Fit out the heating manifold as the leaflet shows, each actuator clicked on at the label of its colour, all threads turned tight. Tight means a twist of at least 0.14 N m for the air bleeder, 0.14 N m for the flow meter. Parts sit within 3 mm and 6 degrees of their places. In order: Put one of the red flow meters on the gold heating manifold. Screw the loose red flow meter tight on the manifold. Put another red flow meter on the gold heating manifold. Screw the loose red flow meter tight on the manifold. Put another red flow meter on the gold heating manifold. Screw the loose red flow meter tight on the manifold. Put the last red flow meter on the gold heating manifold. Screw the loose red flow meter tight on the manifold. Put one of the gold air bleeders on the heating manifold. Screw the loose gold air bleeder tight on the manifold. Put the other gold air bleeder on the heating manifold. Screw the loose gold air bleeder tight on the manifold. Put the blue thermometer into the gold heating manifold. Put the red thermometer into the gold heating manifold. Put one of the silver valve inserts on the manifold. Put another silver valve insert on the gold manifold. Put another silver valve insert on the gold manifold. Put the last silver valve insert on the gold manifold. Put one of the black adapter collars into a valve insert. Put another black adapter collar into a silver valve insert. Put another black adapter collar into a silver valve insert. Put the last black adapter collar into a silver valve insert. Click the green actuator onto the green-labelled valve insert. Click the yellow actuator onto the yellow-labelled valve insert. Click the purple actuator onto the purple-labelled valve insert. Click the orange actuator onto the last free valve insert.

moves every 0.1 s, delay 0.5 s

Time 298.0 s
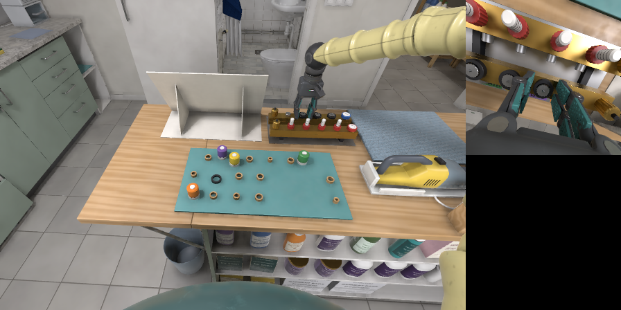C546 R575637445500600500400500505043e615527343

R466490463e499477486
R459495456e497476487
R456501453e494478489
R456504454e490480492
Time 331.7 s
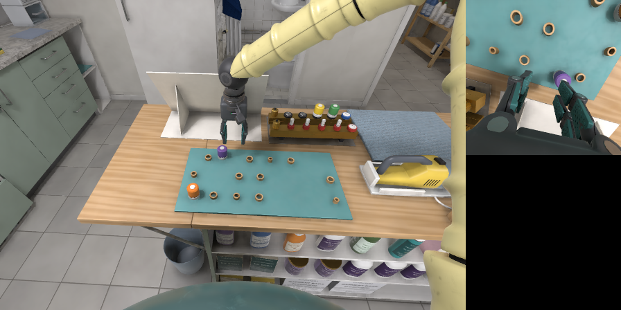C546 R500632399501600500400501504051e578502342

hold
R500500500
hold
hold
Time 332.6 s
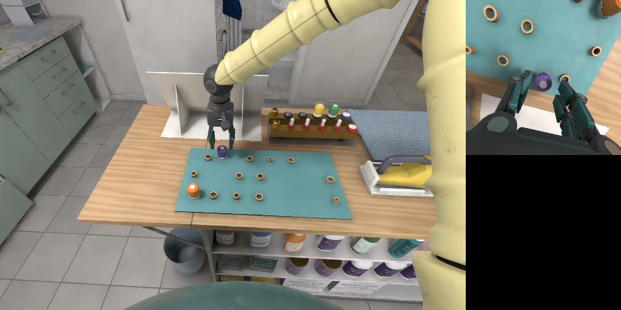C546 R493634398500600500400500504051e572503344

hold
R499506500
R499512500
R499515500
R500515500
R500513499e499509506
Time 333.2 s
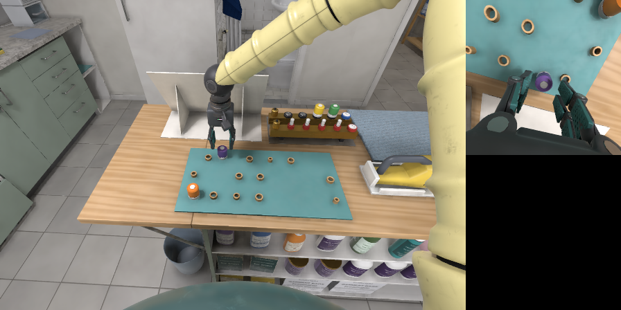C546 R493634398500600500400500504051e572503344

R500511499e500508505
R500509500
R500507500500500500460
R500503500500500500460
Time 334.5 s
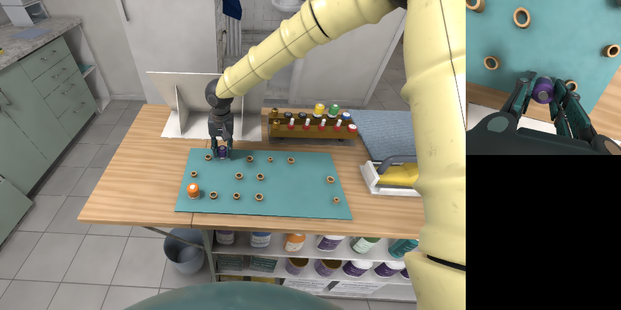C546 R493645397500600500400500504034e569509348

R506466501e515486489
R519468505e525489488
R533473509e532492487
R547478513e540495487
R556481515e544497486
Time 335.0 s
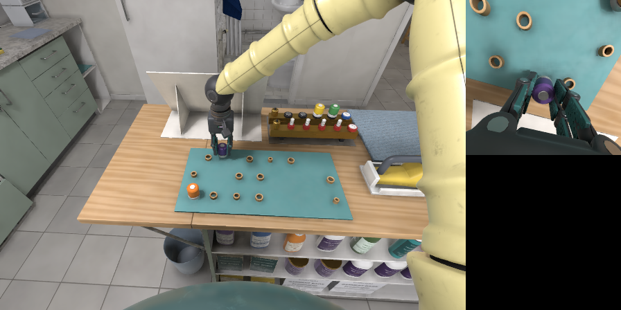C546 R493639397500600500400500504034e571504344

R558485515e544500486
R559488516e541503486
R560490518e539505487
R559490521e535507488
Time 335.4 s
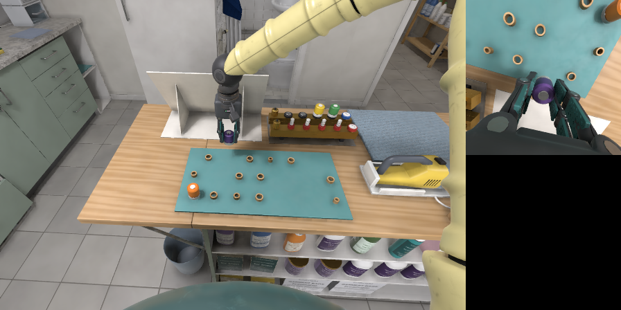C546 R504625400500600500400500504034e585500338

R555491528e528511493
R549491535e520514499
R542492539e512515505
R538493540e506516508
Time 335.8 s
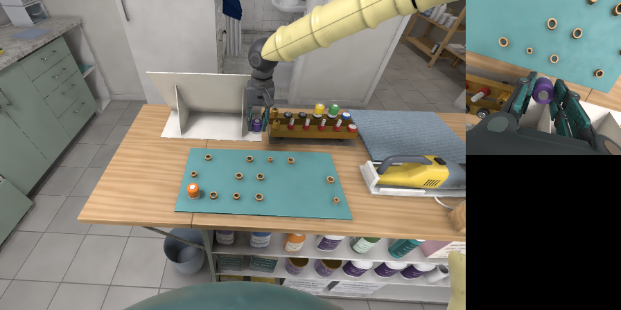C546 R530619407499600500400499504034e605501332

R533496537e502516510
R529498534e500515511
R525500530501501499500e498514511
R521503525e498514510
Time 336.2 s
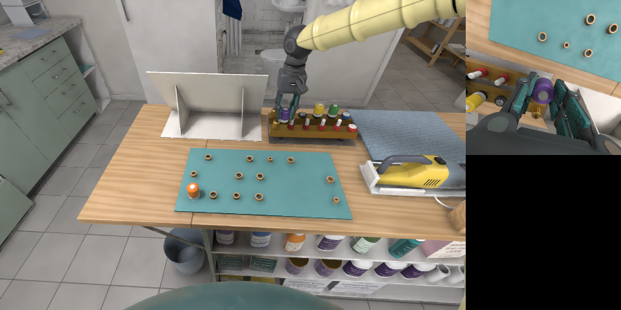C546 R553615420499600500400499504034e615507330

R516506520e498513509
R511509515
R506510509
R502509504
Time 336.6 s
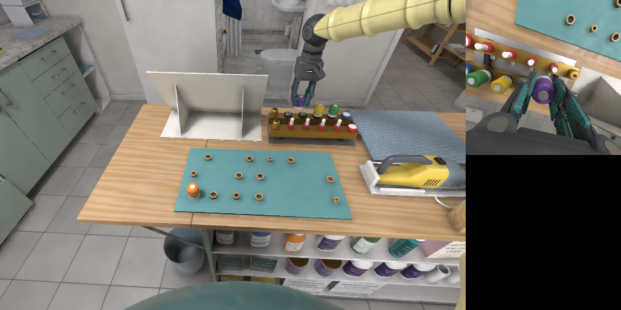C546 R568613436499600500400499505034e616514335

R500504501
hold
hold
hold
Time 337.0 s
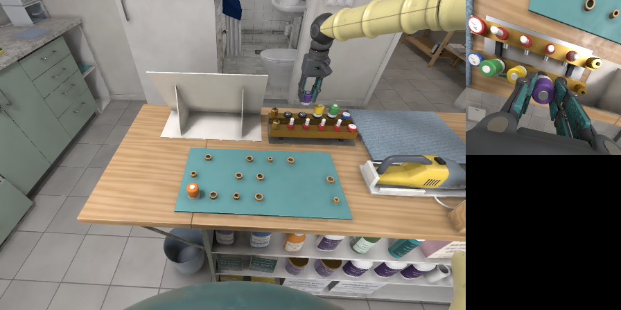C546 R575617444500600500400500505034e615519338

hold
hold
hold
R499508499
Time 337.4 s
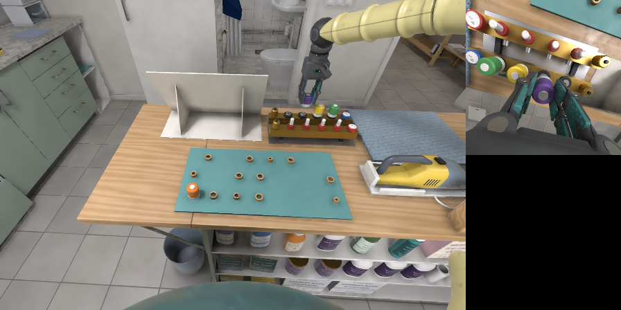C546 R575619445500600500400500505034e615520339

R499517500
R499520500
R499518500
R500513499e502508503
R500507499
R500505499
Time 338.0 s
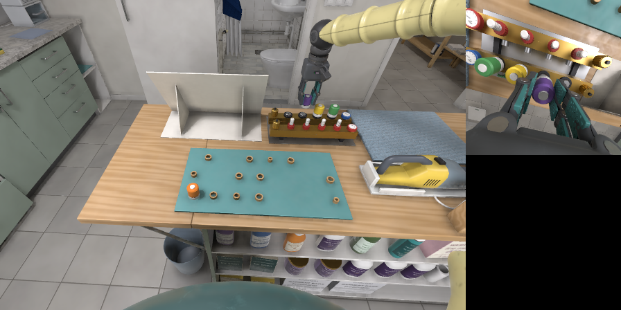C546 R575622445500600500400500505034e615521340

R499505499
R499506500
R499506500
R499509500
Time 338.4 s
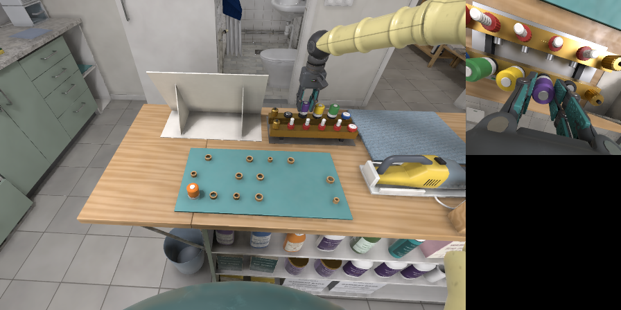C546 R575628445500600500400500505034e615524341

R500511500
R500508500
R499503499
R499500500
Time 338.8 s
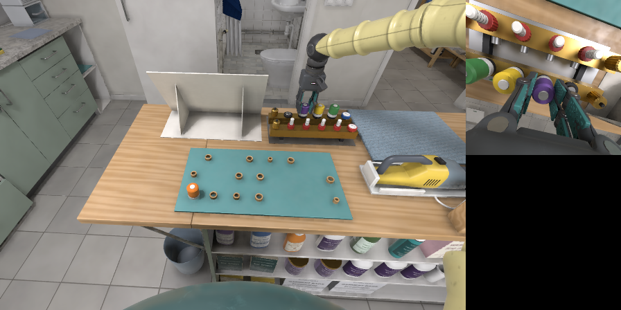C546 R575630445500600501400500505034e615525342

R499497500
hold
hold
R499498500500500500510
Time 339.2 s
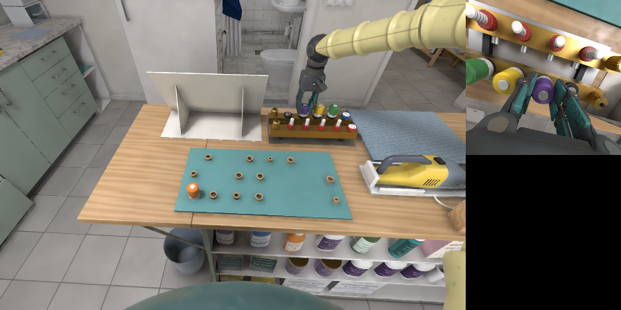C546 R575630445500600501400500505034e615525342

R499499500
R499500500
hold
hold
hold
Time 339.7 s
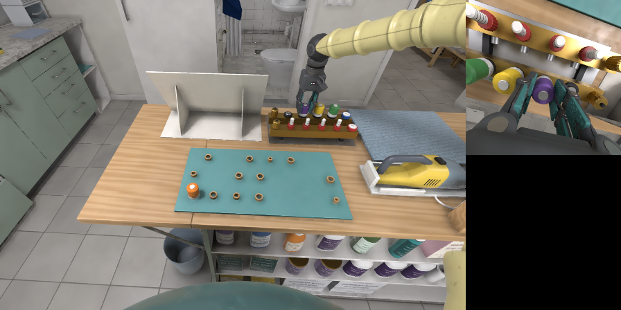C546 R575630445500600501400500505034e615524341

hold
hold
R499489499
R499477499e502491495
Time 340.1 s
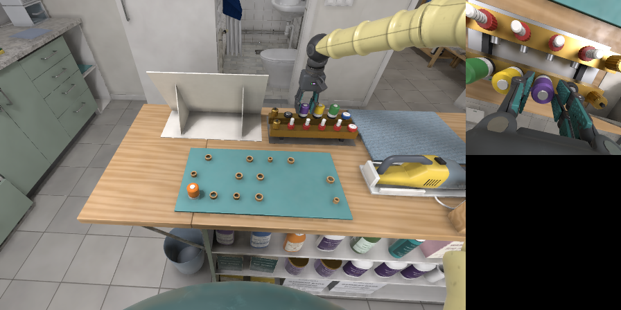C546 R575630445500600500400500505044e614524341

R498468498e503489493
R495467494499500500507e502486491
R486474485
R477484476
R468492465
R462498458e499478486
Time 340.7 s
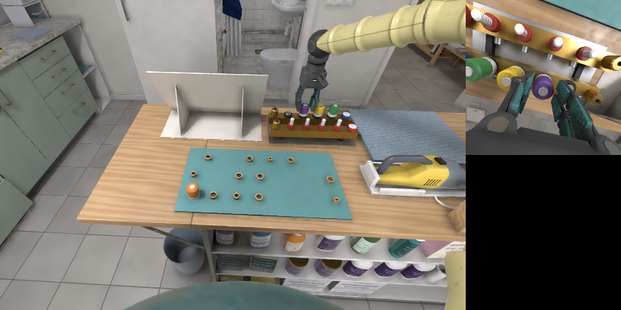C546 R575624445500600500400500505044e615521339

R459503455500500500500e497481488
R458507455e493482491
R456509456e488484495
R454509458e484485498
